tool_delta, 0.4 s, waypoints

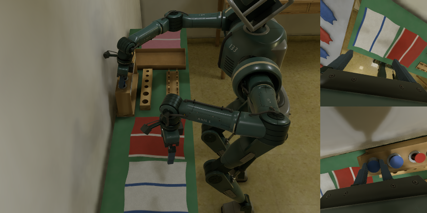R -224 1008 1217, -21 98 0, 2 1 100, 32. L -13 919 747, -9 100 4, -17 -5 98, 110. Base. Camera 1195, -3 69 72, 100 4 0

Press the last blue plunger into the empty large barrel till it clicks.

R500500500500500500493 L504483549492504489500 B500500500
